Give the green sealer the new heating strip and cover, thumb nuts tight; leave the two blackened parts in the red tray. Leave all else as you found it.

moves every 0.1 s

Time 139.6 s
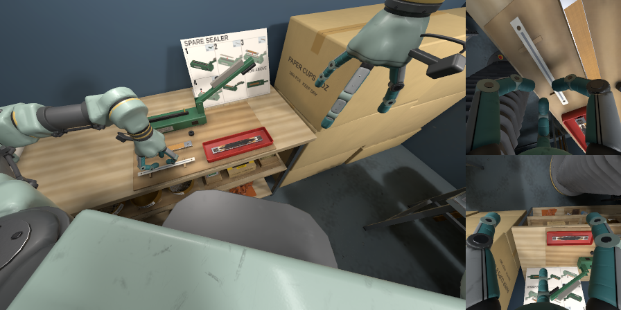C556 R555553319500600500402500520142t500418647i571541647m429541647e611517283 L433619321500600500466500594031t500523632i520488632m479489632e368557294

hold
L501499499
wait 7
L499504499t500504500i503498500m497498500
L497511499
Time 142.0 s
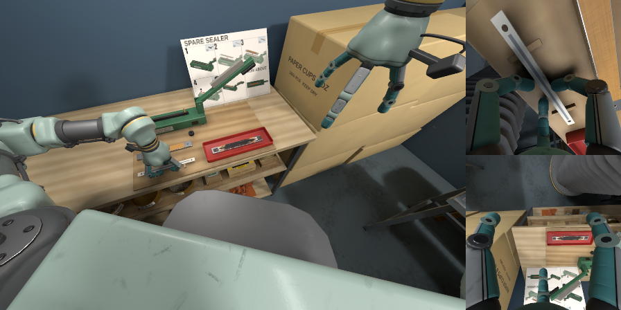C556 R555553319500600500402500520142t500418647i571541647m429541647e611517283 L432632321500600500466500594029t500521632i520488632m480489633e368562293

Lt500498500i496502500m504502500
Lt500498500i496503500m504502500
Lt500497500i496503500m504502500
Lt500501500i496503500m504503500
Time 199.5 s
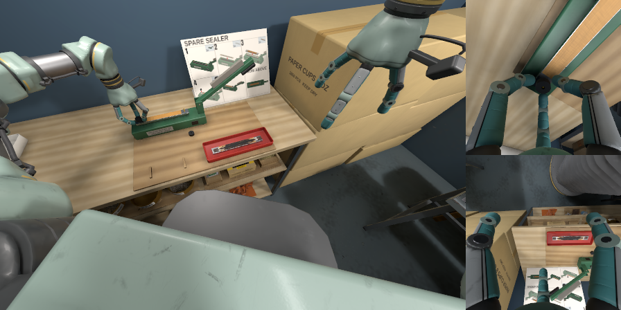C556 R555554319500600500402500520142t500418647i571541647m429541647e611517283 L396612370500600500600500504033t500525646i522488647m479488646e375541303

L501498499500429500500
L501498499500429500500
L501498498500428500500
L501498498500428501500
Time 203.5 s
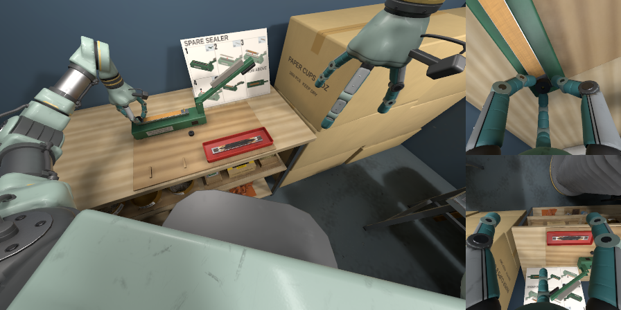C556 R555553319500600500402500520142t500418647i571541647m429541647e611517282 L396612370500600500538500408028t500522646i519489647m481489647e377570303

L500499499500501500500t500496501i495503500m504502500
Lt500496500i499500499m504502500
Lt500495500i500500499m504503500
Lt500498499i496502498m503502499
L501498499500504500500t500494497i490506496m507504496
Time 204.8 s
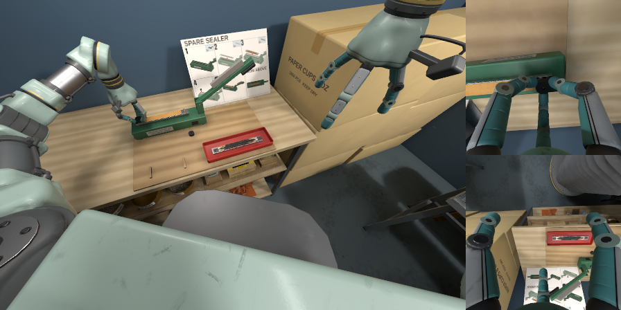C556 R556554319500600500402500520142t500418647i571541647m429541647e611517282 L396612370500600500420500440021t500518646i516490647m484491646e375561302

L500498498500571500500t500488494i484511491m517508491
L501498498500571500500
L501498498500571500500
L500498498500572500500
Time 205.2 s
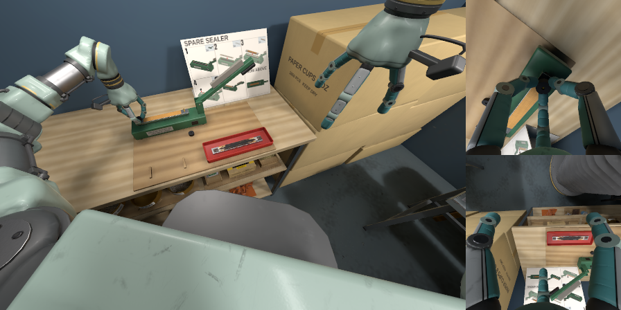C556 R555554319500600500402500520142t500418647i571541647m429541647e611517282 L396612370500600500402500521020t500518646i516491646m485491646e374558302

L500498498500572500500
L500498498500571500500
L500498498500571500500
L500498498501571500500
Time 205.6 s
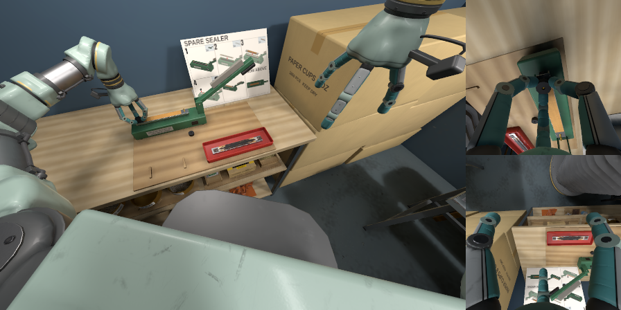C556 R555554319500600500402500520142t500418647i571541647m429541647e611517282 L396612370500600499452501588020t500518646i516491646m484491646e374555302

L500498498501571500500
L500498498501571500500
L500498499500571500500
L500498499500572500500
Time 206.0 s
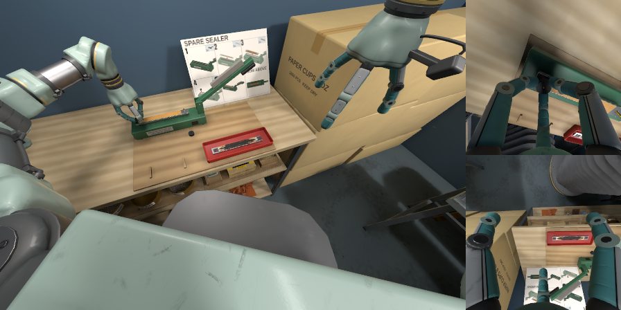C556 R555554319500600500402500520142t500418647i571541647m429541647e611517282 L396612370500600500536500593020t500519646i516492646m485491646e374553302

L501498499500572500500
L501498499501572500500
L501498499501571500500
L501498498501571500500
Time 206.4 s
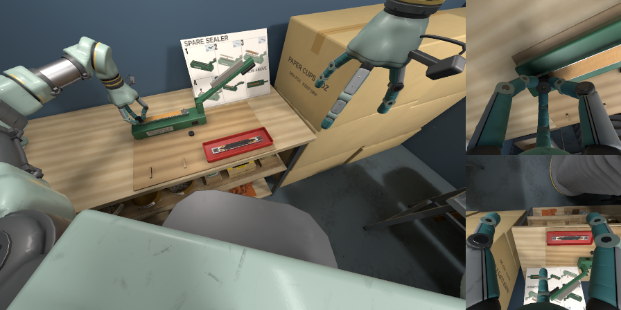C556 R555554319500600500402500520142t500418647i571541647m429541647e611517282 L396612370500600500594500533020t500519646i516492646m485491646e374551302

L501498499500571500500
L501498499500571500500
L501498499500571500500
L501498498500568500500
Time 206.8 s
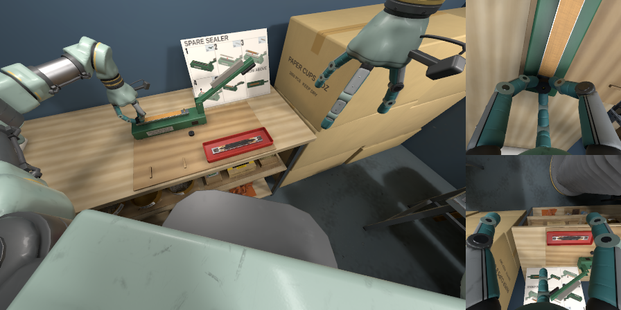C556 R556554319500600500402500520142t500418647i571541647m429541647e611517282 L396612370500600500587500451020t500519646i516492646m485491646e374549302

L501498498500551500500i484508491
L501498498500531500500t500490496i486507493m514507492
L501498498500516500500t500492497i488506495m511506494
L501498498500510500500
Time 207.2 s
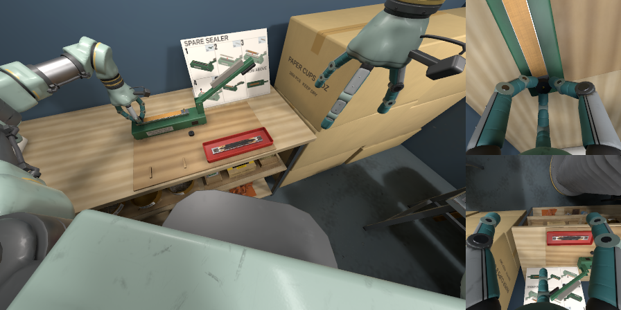C556 R556554319500600500402500520142t500418647i571541647m429541647e611517282 L396612370500600500554500416020t500519646i516491647m485491646e374548302

L501498498500509500500i488507494m512506494
L501498499500509500500
L501498499500509500500
L501498499500508500500
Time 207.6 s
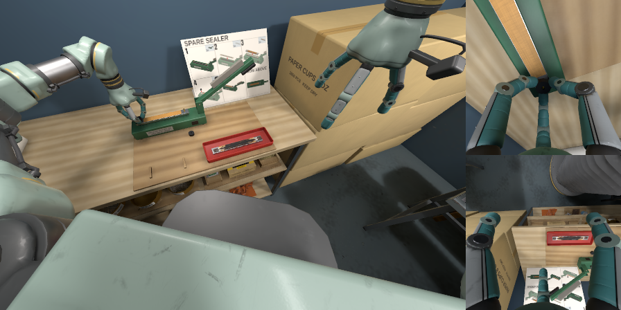C556 R556554319500600500402500520142t500418647i571541647m429541647e611517282 L396612370500600500545500410021t500519646i516490647m484491646e374547302

L501498498500508500500
L501498498500508500500
L501498498500509500500
L501498498500509500500
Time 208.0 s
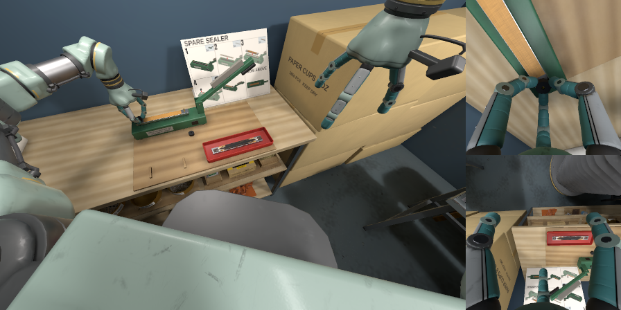C556 R556554319500600500402500520142t500418647i571541647m429541647e611517282 L396612370500600500535500406021t500519646i516490647m484491646e374547302

L501498498500509500500
L502499499500509500500i489509494m513505493e504496504
L504499499500510500500e506483505
L502499498500509500500t500490495i487510492m515506492e508471506
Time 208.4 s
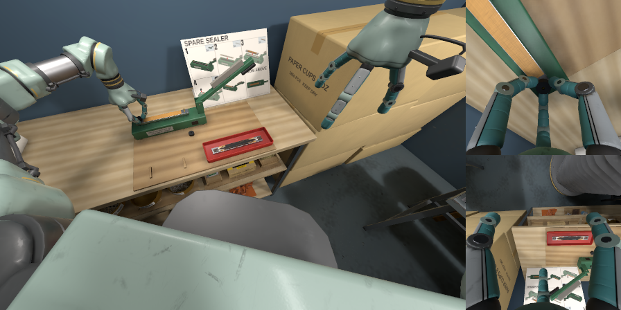C556 R556554319500600500402500520142t500418647i571541647m429541647e612517282 L397612370500600500525499403021t500518646i516491647m484491646e374545303

L501498498t500489495i485510492m517507491
L500498498t500488494i485510491m518508490e506483504
Lt500489495e504493503
hold
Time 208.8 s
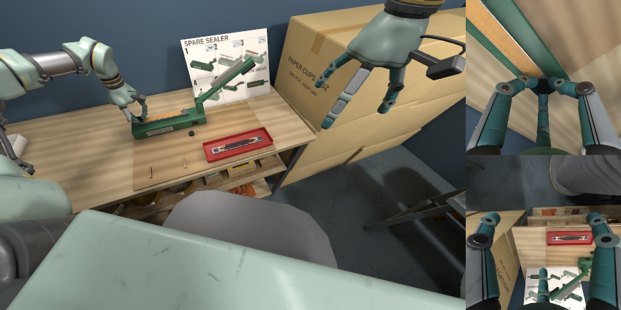C556 R556554319500600500402500520142t500418647i571541647m429541647e611517282 L396612370500600500520499402020t500518646i516491646m485491646e376538303

hold
Lt500490496i487509493m515507493
Lt500496498i494504497m506503497
Lt500501500i500499500m499500500
L501498498501497501500t500502500i501499500m498499500
L501498498500480501500t500503500i502499500m498499500
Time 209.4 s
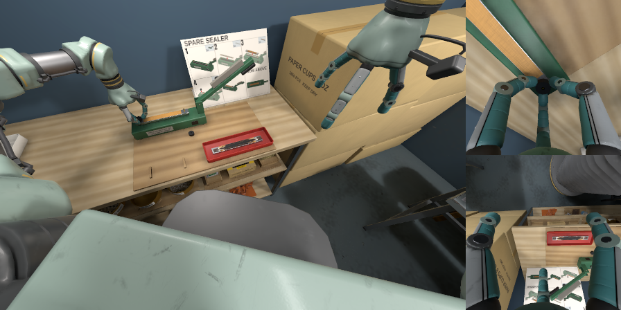C556 R556554319500600500402500520142t500418647i571541647m429541647e611517282 L396612370500600500521500402024t500520646i517490647m483490646e375538303

L501498499500461500500t500504500i503499500m497498500
L500498499500447500500t500503500
L500498499500442500500i503498500
L500498499500441500500t500501500m498499500
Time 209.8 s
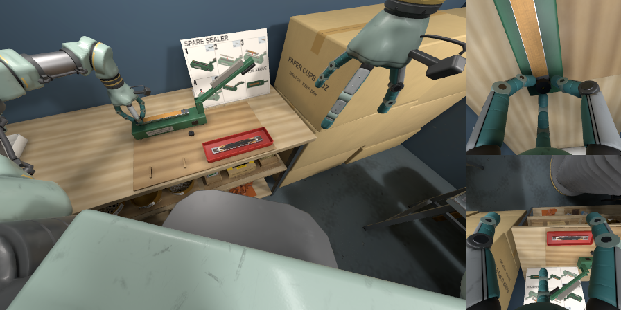C556 R555554319500600500402500520142t500418647i571541647m429541647e611517282 L396612370500600500568500427030t500523646i520489647m480488646e375539303

L501499498500441500500t500501500
L501498498500441500500t500501500
L501498498500441501500t500501500
L501498499500443501500
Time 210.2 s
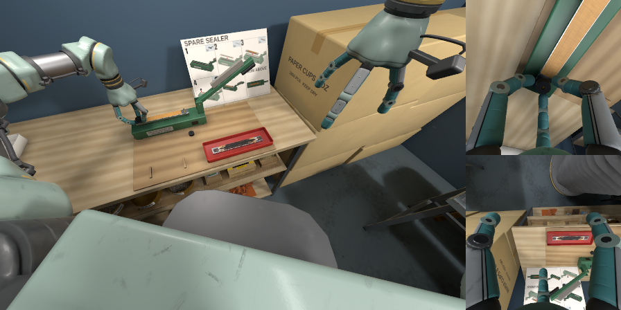C556 R555554319500600500402500520142t500418647i571541647m429541647e611517282 L396612370500600500599500490033t500524646i521488647m479487646e375540303

L501498499500448500500
L501498499500463500500
L501499498500479500500
L501498499501491500500
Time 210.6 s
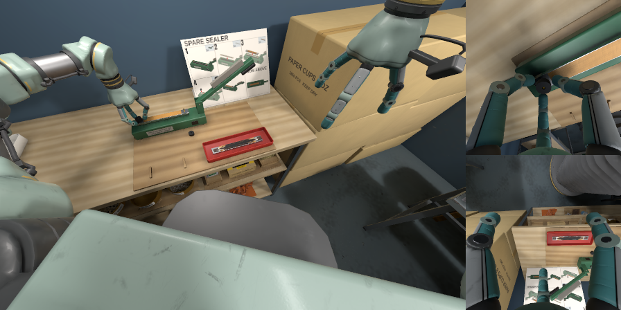C556 R555554319500600500402500520142t500418647i571541647m429541647e611517282 L396612370500600499592500538033t500525646i521487647m479487646e375542303

hold
hold
hold
Lt500497501i496502500m503502501
Lt500496501i495503500
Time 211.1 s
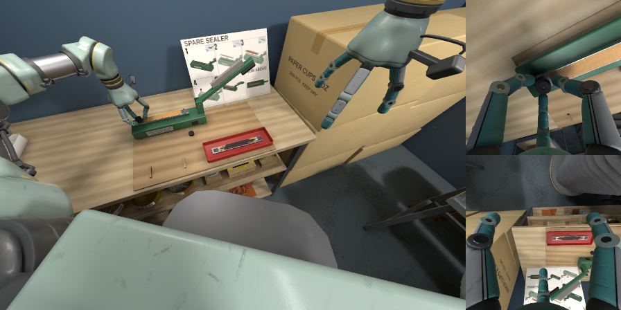C556 R556554319500600500402500520142t500418647i571541647m429541647e611517282 L396612370500600500591500541032t500524646i521488647m479488647e374542303

Lt500495500m504503500
Lt500494500i495503500m505503500
Lt500494500i495503500m505503500
Lt500499500i499501500m505503500
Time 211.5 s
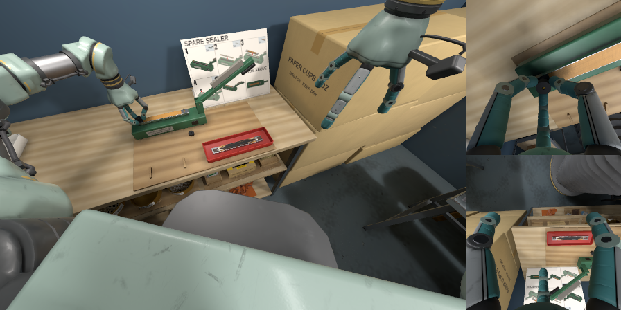C556 R555554319500600500402500520142t500418647i571541647m429541647e611517282 L396612370500600500591500541022t500519648i516490648m483490648e374542303

L501499498t500495497i493504496m506504496
L501499498500503500500t500490494i487508492m512507492
L501499499500516500500t500487494i484509491m514509491
L501498499500531501500i485508492
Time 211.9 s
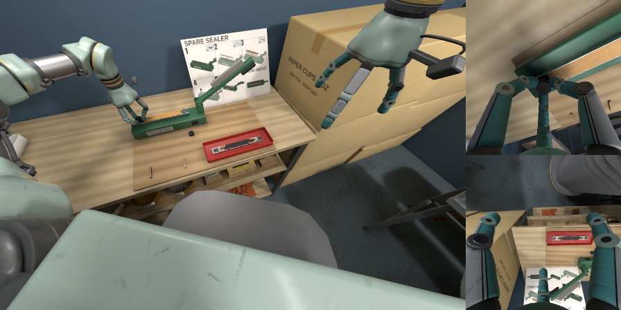C556 R556554319500600500402500520142t500418647i571541647m429541647e611517282 L396612370500600500595500531020t500518646i515490646m484492646e375542303

L501498498500541501500i486509492m514507493
L501498498500545500500
L501498498500546500500t500491496i490509494m512504494
L501498498500547500500t500490496i489510494m513505494
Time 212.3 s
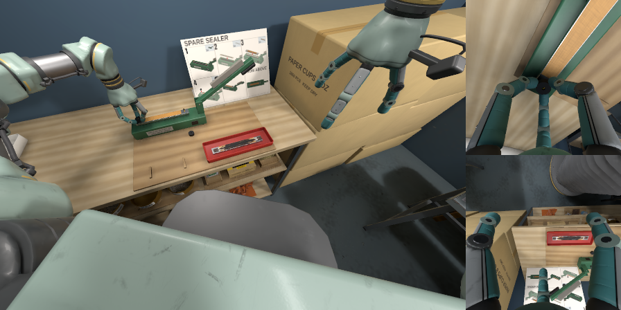C556 R556554319500600500402500520142t500418647i571541647m429541647e611517282 L396612370500600500598500478020t500518646i515490646m484492646e375541303

L501498498500547500500t500490495i488510493m514506493e504493503
L501498498500547500500t500489495i488511493m515506493
L500498498500546500500t500488494i486512491m517507491
L500498498500546500500t500487494i486513491m518507491
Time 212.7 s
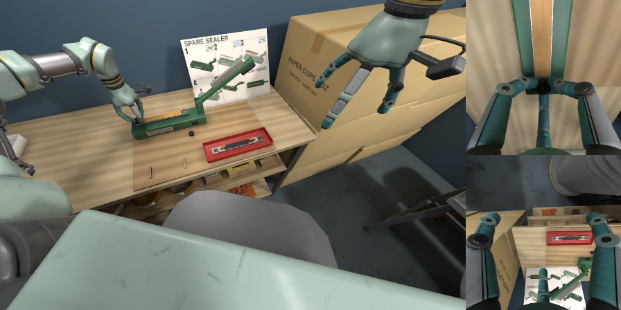C556 R555554319500600500402500520142t500418647i571541647m429541647e611517282 L396612370500600500571500429020t500518646i514490646m484492646e375539303

L500498498500546500500
L500498498500544500500
L500498498500531500500
hold
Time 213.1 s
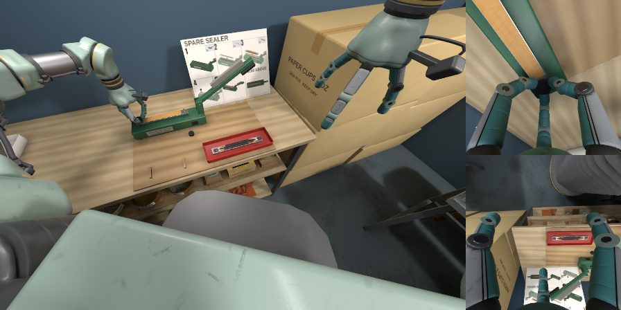C556 R555554319500600500402500520142t500418647i571541647m429541647e611517282 L396612370500600500532500405020t500518646i514489646m483493646e375539303

Li487515491m519505491
L500498498500502500500
Li488516491m520503491
hold
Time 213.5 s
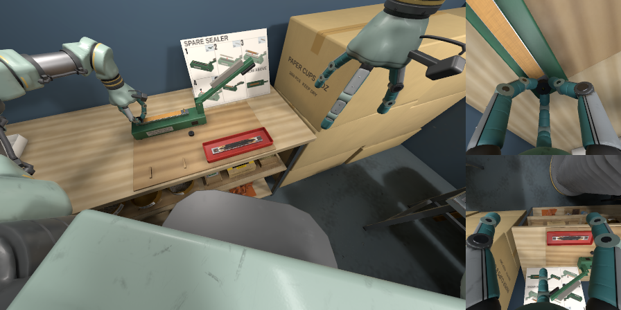C556 R555554319500600500402500520142t500418647i571541647m429541647e611517282 L396612370500600500529500404020t500518646i514489646m483493646e375539303

Lt500490496i491513494m516502494
Lt500497499i497504498m505501498
Lt500501500i500499500m499500500
Lt500502500i502499500m498499500
Lt500503500i503499500m497499500
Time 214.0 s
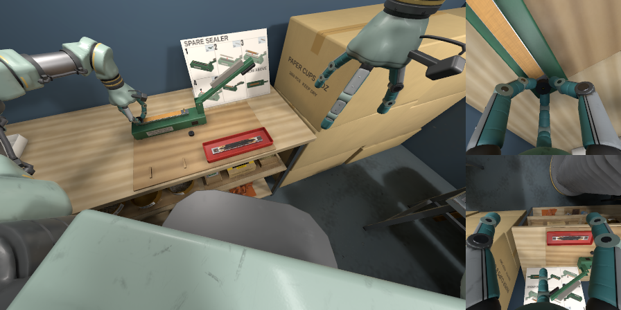C556 R555554319500600500402500520142t500418647i571541647m429541647e611517282 L396612370500600500529500404024t500520647i515487647m481492647e375539303

Lt500504500i503499500m497498500
L501497499501498501500t500506500i508498500m495496500
L501489499501490501500t500505500i507499500m496496500
L502481499500479500500i505500500m498496500
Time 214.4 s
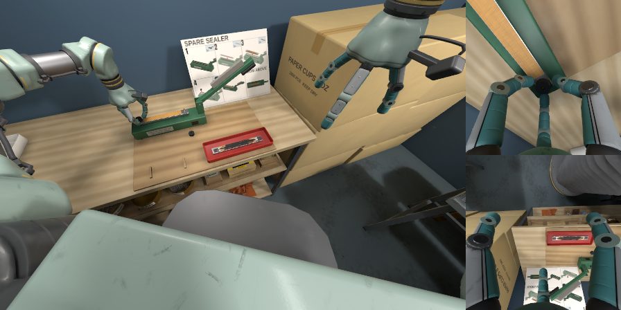C556 R555554319500600500402500520142t500418647i571541647m429541647e611517282 L396612370500600500532500405035t500525647i521485647m477489647e375538303

L507475498500462500500
L514476498500447500500t500501500
L522483497500437500500i500501500
L527491497500433500500
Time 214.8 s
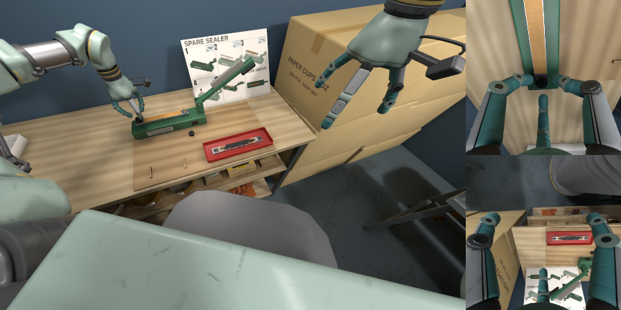C556 R556554319500600500402500520142t500418647i571541647m429541647e611517283 L400604370500600500578500437038t500527647i523486647m477487647e376536303

L531497496500432500500
L532499496500432500500
L533499496500431500500
L532499496500431500500
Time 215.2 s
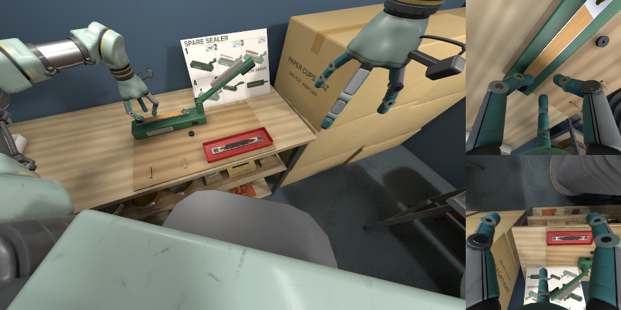C556 R555554319500600500402500520142t500418647i571541647m429541647e611517282 L411604369500600500599500514038t500527647i523487647m477487647e378537306

L532499495500431500500e512501512
L532499495500432500500
L533499495500432500500
L532499496500431500500
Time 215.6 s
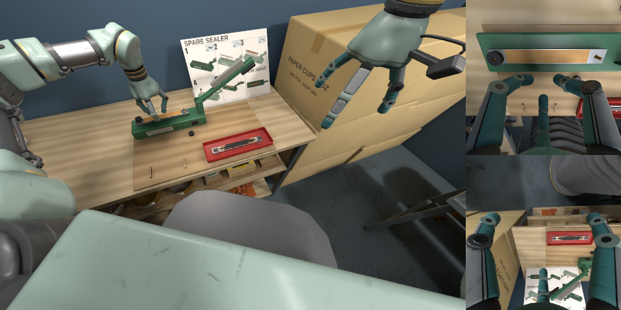C556 R555553319500600500402500520142t500418647i571541647m429541647e611517282 L422604368500600500557500582038t500527647i523487647m477487647e381538310

L532499496500431500500
L531499497500431500500
L532499496500432500500
L532500496500432500500
